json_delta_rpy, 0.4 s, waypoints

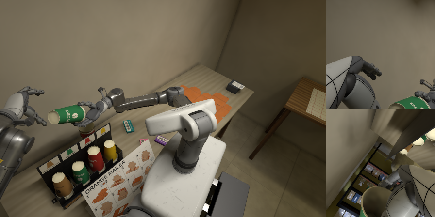R 617 -91 467, 17 81 56, 6 56 -83, 79, tips 11 6 134, 25 102 138, 7 101 136, -11 99 132. L 615 46 605, 8 -62 -78, -73 50 -47, 104, tips 9 10 133, 26 -112 135, 7 -112 135, -11 -43 71. Base. Camera 17 325 1164, 28 -67 -69, -87 -48 12

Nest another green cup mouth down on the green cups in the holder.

{"right": {"position": {"x": -8.3, "y": 9.3, "z": 2.0}, "rotation": {"roll": 11.3, "pitch": -1.0, "yaw": -1.0}, "grip": 0.63, "thumb": {"thumb_x": -2.0, "thumb_y": 3.8, "thumb_z": 0.0}, "index": {"index_x": -0.2, "index_y": 2.8, "index_z": -0.7}, "middle": {"middle_x": 0.1, "middle_y": -0.2, "middle_z": -0.1}, "ring": {"ring_x": 0.0, "ring_y": -0.3, "ring_z": 0.0}}, "left": {"position": {"x": 0.2, "y": 0.9, "z": -0.1}, "rotation": {"roll": -0.1, "pitch": -0.1, "yaw": 0.0}, "thumb": {"thumb_x": 0.5, "thumb_y": -0.8, "thumb_z": 0.0}, "index": {"index_x": -0.1, "index_y": 0.2, "index_z": -0.2}, "middle": {"middle_x": -0.1, "middle_y": -0.2, "middle_z": 0.0}, "ring": {"ring_x": 0.0, "ring_y": 0.0, "ring_z": 0.1}}, "base": {"forward": 0.0, "left": 0.1, "turn_left": 0.0}}
